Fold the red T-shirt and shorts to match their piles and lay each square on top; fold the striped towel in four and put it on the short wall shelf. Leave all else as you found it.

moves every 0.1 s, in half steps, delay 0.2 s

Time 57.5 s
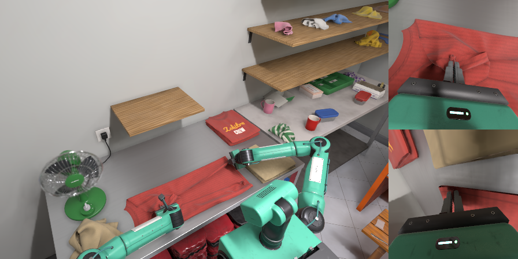C538 R552777520469576557537565433006e660714482 L455776433463565567588500548003e413717333

R507500491 L503500493496500499500
R506500489 L503498495496500499500
R506498489 L503498495496500499500
R505498491 L503498495498500498500
hold
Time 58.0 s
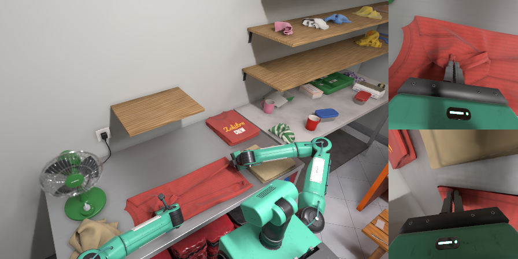C538 R554777517469576557537565433006e662715481 L456776432465568564588500548003e413716333

hold
hold
R502498498500500500503 L502498498498500498510
R502496498500500500510 L501498496495500497517
R503494495 L503498493495500497500
R503494493500500500505 L505498491493498497510
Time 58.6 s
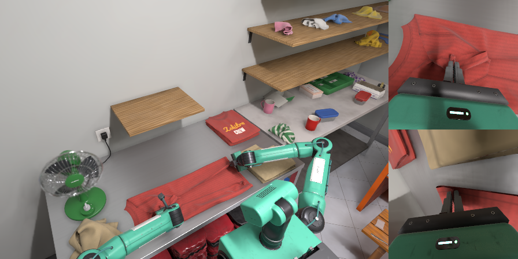C538 R554777516469576557537565433016e662715481 L456776432466570563588500548020e413715332

R505494491498500498500 L506498489491498497500
R506492489496500499503 L508498487489500496509
R510492484495500497500 L509500482487500492500
R511492480495500497503e501488496 L511498478487500492509
R511490480495500497500 L511496478487500492500
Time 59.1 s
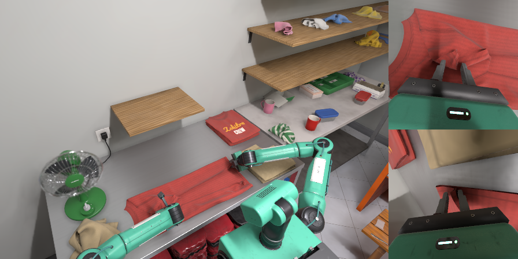C538 R555776514469578555537563432024e663714480 L458776429468576556587500549039e414714332

R509488482493500497504 L511496478487500492500
R507486483487500492500 L509492482485500492500
R505482483478502487503 L506484485482500491500
R501472482473502486500 L501474484480500489500
R498464478471500484503 L497462482480500489500e511476492
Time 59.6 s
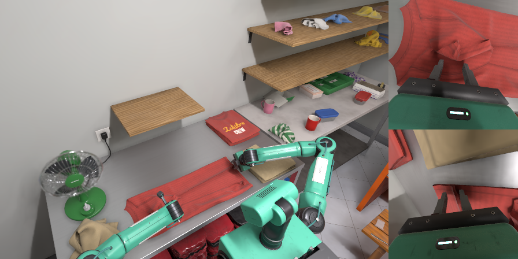C538 R558773509474584548541555427034e663710479 L460775424475585546587500548048e414711330

R494454477471500484500 L497450480480500489500
R492448477473500484503 L495442481480500491500
R488444476473500486500e458464503 L491440481480500491500
R488448478476500488500e460468502 L491442483482500491500
R494466487485500492500e474482502 L496462490
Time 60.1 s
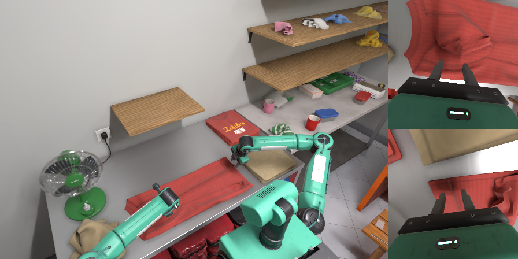C538 R556762504487596525546528416040e654702479 L459763419484594529588500548048e416706327

R499488494
hold
hold
hold
hold
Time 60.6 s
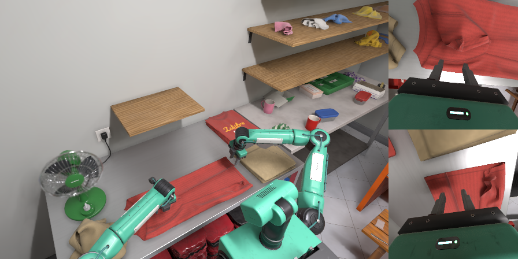C538 R555757502491598515547518414040e651700480 L458757418487596523588500548048e417704326

R508504485500484498500 L494506513496500499500
R513508469499468496500 L486512529493500497496
R514510463497460494500 L486514537493498495500
R514508463497460494497 L487512534493500497497
R514508463497462494500 L487512533493500497500
R514508463497462494500e510506498 L489512530493500497497e504492536
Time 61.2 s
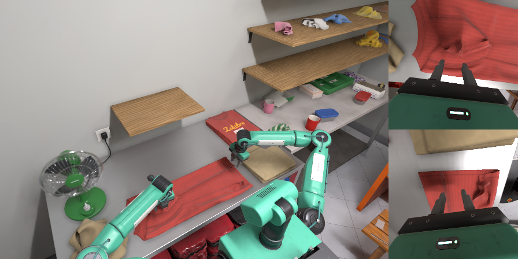C538 R557758497491599513563515424040e654701479 L456759423489597519587500549044e417704331

R513508466497462494500e508504499 L489512530495500497500e505492534
R513508466497462496500e506508499 L489510530495500497497
R513508467497460496500e506510501 L488510528493500497500
R511508470497460494500 L490512526493500497497
R512508472497462494500 L492512524493500497500
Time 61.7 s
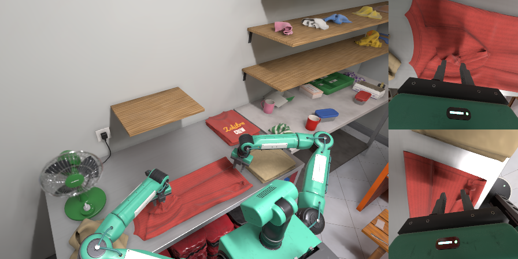C538 R560762487493599508588510454037e658704479 L452763432493599513588500548035e418702342

R512510472497462494500 L491512520493500495500
R510510474497462494500 L493508519493500497500
R510508476497462494497 L493510517495500497495
R511508480497462496500e498502500 L494510515495500497500
R509508480497462496500e496504503 L496510513493500497497
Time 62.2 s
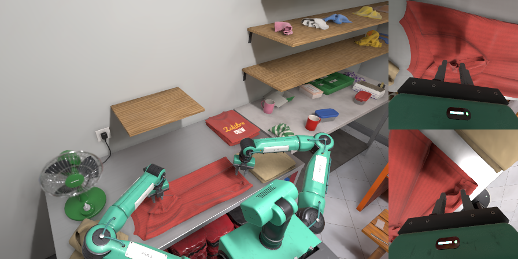C538 R563764480496600503599504489037e658707480 L450766439496600506588501548027e419703350

R507508483497462494500e493510507 L497510509493500497500
R508512485497462494500e493510507 L497512507493500497500
R509520482497468496500e499510504 L497520509
R513530478500474500500e507516503 L498528512
R513536478500474500500e507520505 L498532512
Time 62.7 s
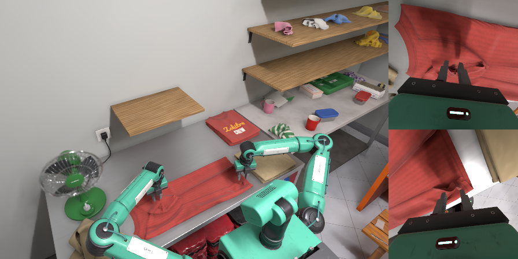C538 R565767475500600500597500524034e658708481 L448770442499600500588500548024e419704355

R511538482500474500500e503518506 L498530511
R507532491500478500500 L502524500
R502522500500482500500 L507516491
R497512507500490500500 L511508482502500500497
R494506511 L513502478
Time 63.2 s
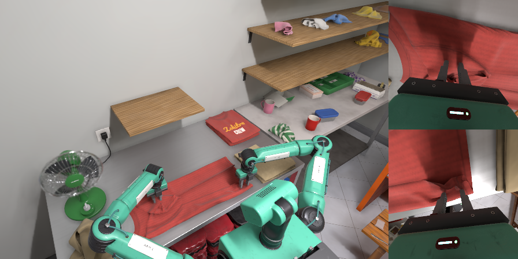C538 R567777472500600500589500545034e659713482 L448778444499600500588501548024e419707358

R492502513500500500497 L514500475
R492500515 L514500475
R492500515 L514500475
R492500515 L514498473e500496488
R492500515 L514498473e500494488
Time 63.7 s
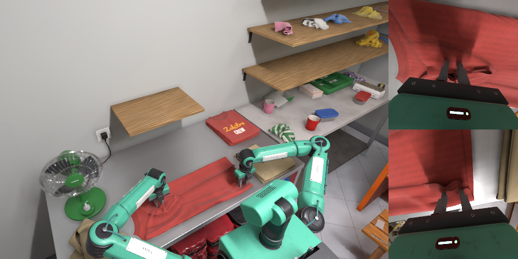C538 R566778475500600500588500548031e658714482 L451779439499600501588500548021e418708354

R494500515 L514498473
R492502515 L514500475
R492502515 L514500475
R492500515 L514498475
R494500515 L514498475
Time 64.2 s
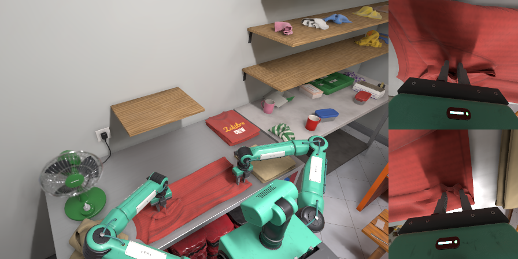C538 R563779480500600500588500548031e656714483 L454779433499600501588500548021e417707350

R494500515 L516498473
R492500515 L514498473
R492500515 L514500475
R493500517e486494502 L514500475
R493500517 L514498475e500496490
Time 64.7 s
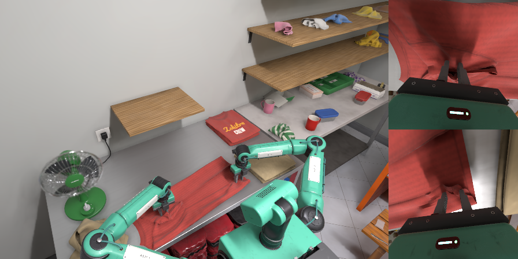C538 R561780485500600500588500548031e653715485 L458779426499600501588500548021e416708345

R492498515 L516498473e503494491
R493500517 L516498473
R491498520500500500504 L514498475498500500507
R483488523 L510488476
R480474524500500500506 L506478475500500500507
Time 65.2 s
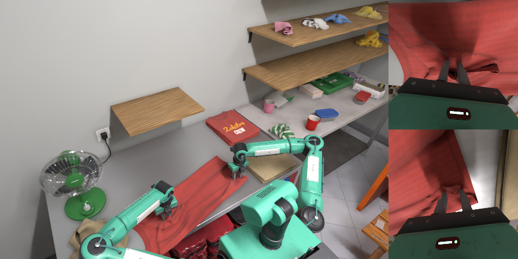C538 R559780489500600500588500548031e651714485 L462779420499600501588500548021e416707341

R476456516 L498464478
R477442506 L493454481500500498505
R478436500 L490448485
R481438497e479470495 L490450487e505488481
R489460496 L493468493
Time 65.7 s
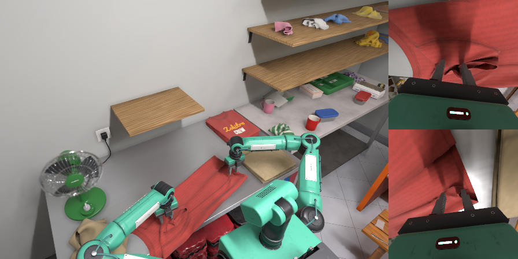C538 R553771494500600500588500548038e646711486 L462772414500600501588500548040e416707335

R500486498500500500503
R502500500
hold
hold
hold
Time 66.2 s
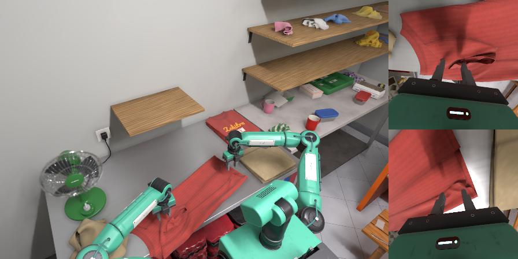C538 R551763494500600500588500548041e643707485 L461765413500600500588500548040e416705332

L502498498
hold
R502498500
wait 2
R502498498 L472498501500494500500
L441498501500490500500
L429500501500488500500
L429500501500486502503e496514478
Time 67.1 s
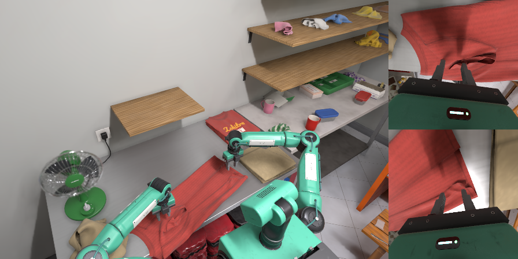C538 R551763494500600500588500548041e643707485 L457765413500600500586500551040e416708329

L431500501500486502500e497512482
L432498503500484502500e497510484
L429502501500482502500
L431504501500480500500
L439516498500484500500
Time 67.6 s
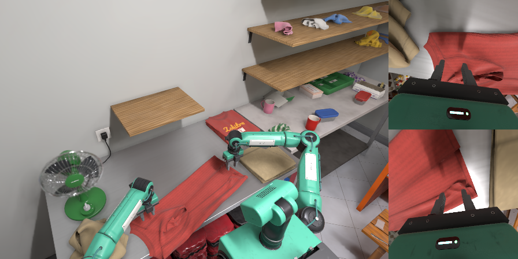C538 R551763494500600500588500548041e643707485 L437766414500600500579500562043e415712324

L446528495500490502500
L461544494
L475552496
L491536497e498506500
L500512498
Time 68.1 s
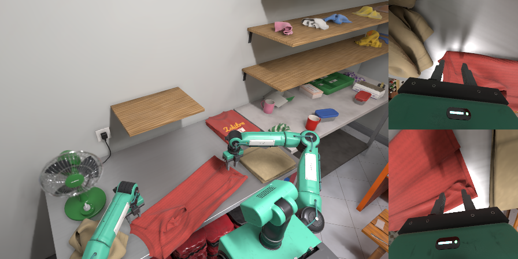C538 R551763494500600500588500548041e643707485 L423774413500600500572500570043e413718321

hold
hold
hold
hold
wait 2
L502498500
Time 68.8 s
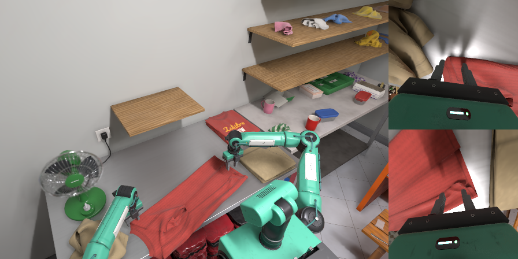C538 R551763494500600500588500548041e643707485 L422777413500600500572500569043e413717321

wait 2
L502504500
L502512500
L502516500
L502514498
L502514498
L502514500
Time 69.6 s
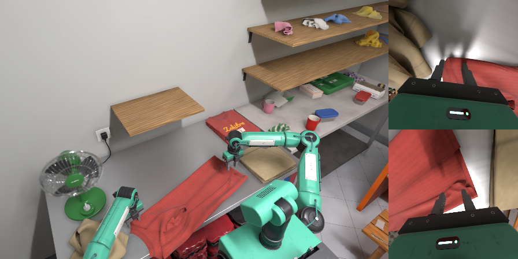C538 R551763494500600500588500548041e643707485 L422781413500600500572500569043e413718321

L502508500
hold
L502504498500500500500
hold
L502502498500500500495
L504502499
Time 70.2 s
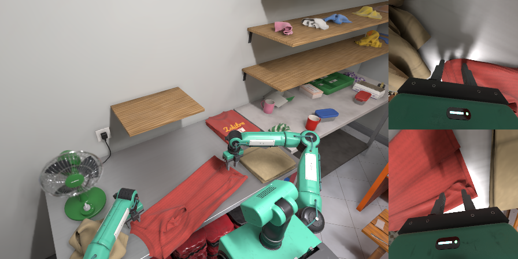C538 R551763494500600500588500548041e643707485 L422782413500600501572500569043e413719321

L504502501498500500495
L504502501
L504502501500500500494
L506502501
L504504501498500500495
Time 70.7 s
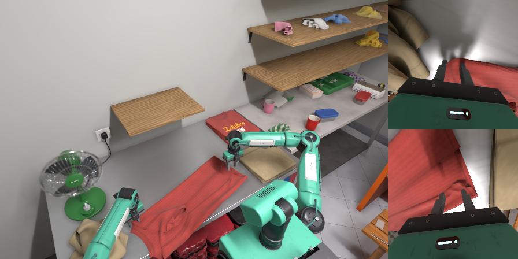C538 R551763494500600500588500548041e643707485 L423782414500600501572499569027e413719322

L504502501
R502498500 L504502501500500500494
L504504501
L504504501500500500494
L507502503
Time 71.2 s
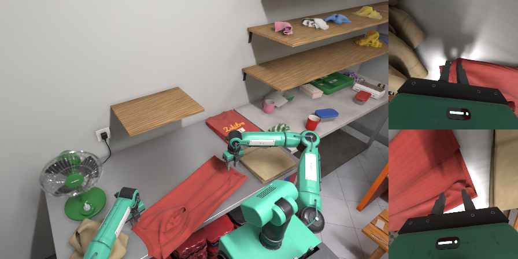C538 R551763494500600500588500548041e643707485 L424782415500600501572499569017e413719323

L504502501498500500497
L504504501
L504504501500500500495
L506502501
L504504501
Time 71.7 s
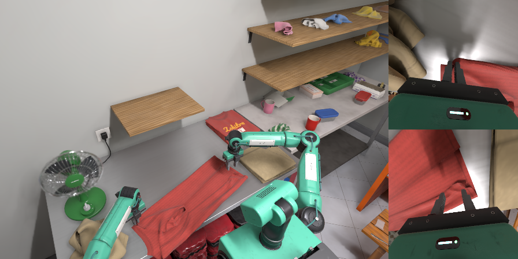C538 R551763494500600500588500548041e643707485 L424782416500600500572500569002e413718324

L504504501
hold
hold
hold
L497494505
L492486511
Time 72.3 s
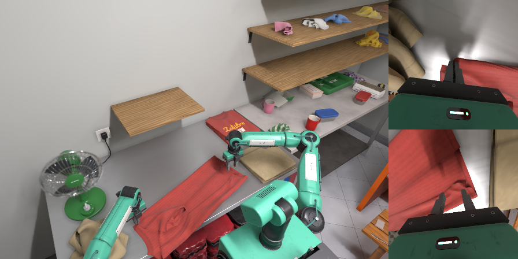C538 R551763494500600500588500548041e643707485 L425782416500600501572500569002e413718324

L489486520500504502500
L487490522500506502500
L486494525500506500500
L484496525500504500500
L486496525500504500500
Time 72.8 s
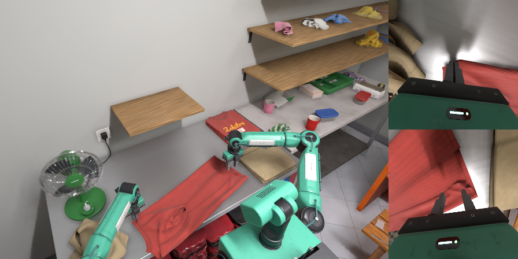C538 R551763494500600500588500548041e644707485 L422780420500600500574500567002e413716328

L485496523500504500500
L485496523502504502500
L484496525502504502500
L484498525
L486498525500504500500
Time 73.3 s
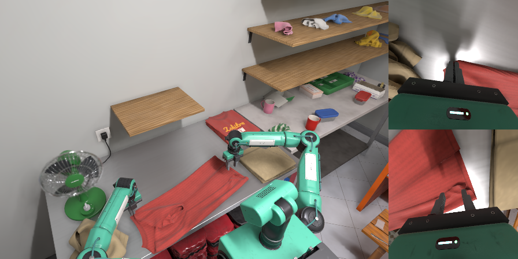C538 R551763494500600500588500548041e644707485 L417779428500600501577500564002e413715335

L485498523
L485498523500502500500
L485498523500504500500
L485498523
L492496513
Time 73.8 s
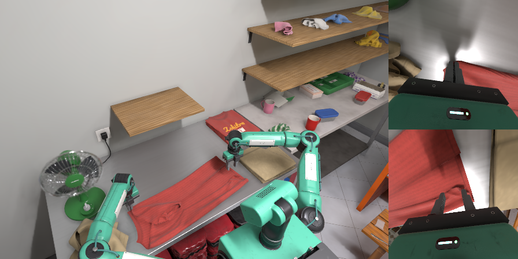C538 R551763494500600500588500548041e644707485 L412780434500600500578500562002e414715342

L499498504
hold
hold
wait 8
L504498501 B500502500
L509498503 B500504500
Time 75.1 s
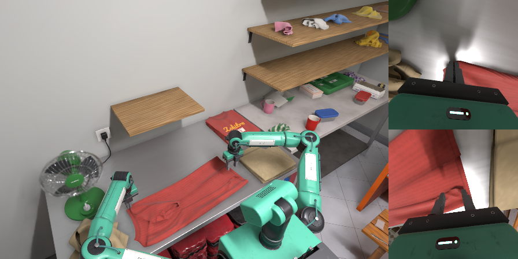C538 R551763494500600500588500548041e644707485 L411780436500600500579500562002e414715344

L511498504 B500506500
L513498506 B500507500
L515498508e505490515 B500508500
L520498509 B500509500
L522496511 B499511500
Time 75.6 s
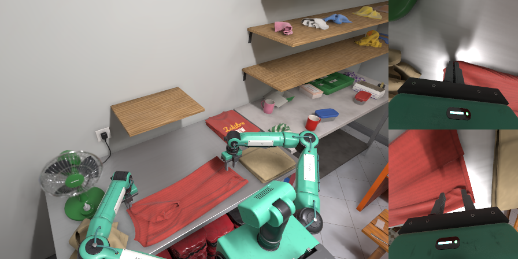C538 R548763492500600500588500548041e641707483 L411780437500600500579500562002e411714344

L522498511 B499512500
L524498510 B500513500
L527498514 B500514501
L527498516 B500515501
L529498514 B499516500
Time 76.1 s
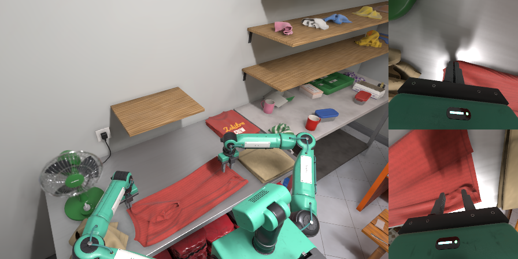C538 R543763489500600500588500548041e637707481 L411779437500600500579500562002e408713344

L531498513 B499516500
L531498515 B500517500
L531498515 B500517500
L529500518 B500517500
L529498516e510490527 B499516501
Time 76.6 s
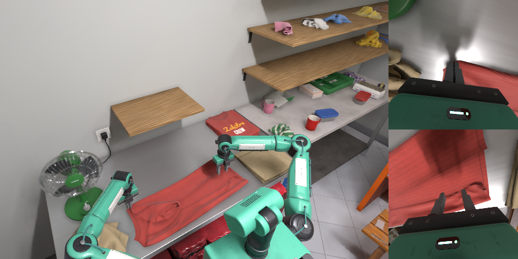C538 R536763485500600500588500548041e629707477 L411779437500600500579500562002e402712345

L531496515 B499516500
L531496515 B500516500
L529498514 B500516500
L527500514 B500515500
L526498512 B499514500
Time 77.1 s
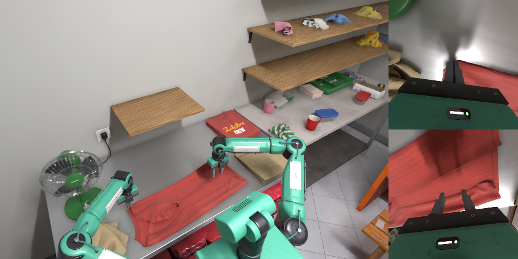C538 R528763480500600500588500548041e621707472 L411779437500600500579500562002e396710346

L524496512 B499513501
L522498511 B500512500
L520498509 B500511500
L518500509 B500510500
L515498508 B500508500
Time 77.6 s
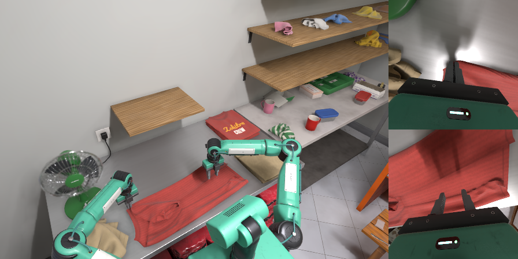C538 R522763476500600500588500548041e615707468 L411779436500600500579500562002e392709347

L513498504 B500506500
L511498502 B500505500
L509498503 B500504500
hold
hold
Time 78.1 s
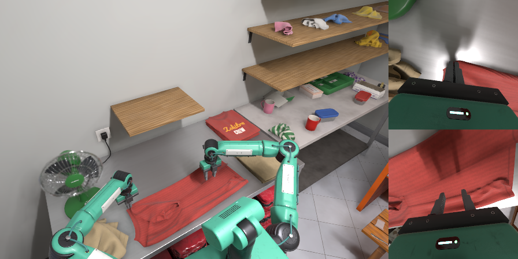C538 R518763475500600500588500548041e611707466 L411779437500600500579500562002e389709348

hold
R474496464
R444496428500498500500
R431496412e428474504
R433496412500498500500
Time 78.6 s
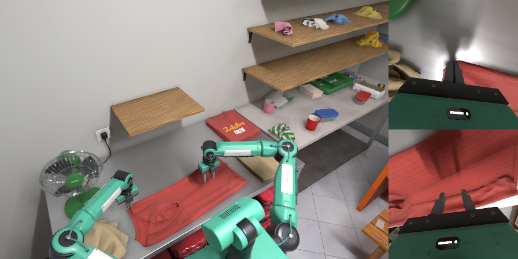C538 R512763468500600500587500549041e605705467 L411779437500600500579500562002e389709348

R433494414
R434496416500496502500
R432496416e414480492
R432498416500498500503e411478486
R432498418500498500500e408484483
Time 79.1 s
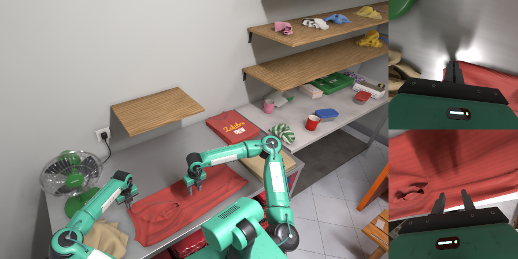C538 R494762445500600500586500551041e584699466 L411779437500600500579500562002e389709348

R432498418498496502500e410490480
R430498420500496502500e409490476
R431498422500498500500e406492471
R431500424500498498500e405496465
R432502428502498498500e408498460
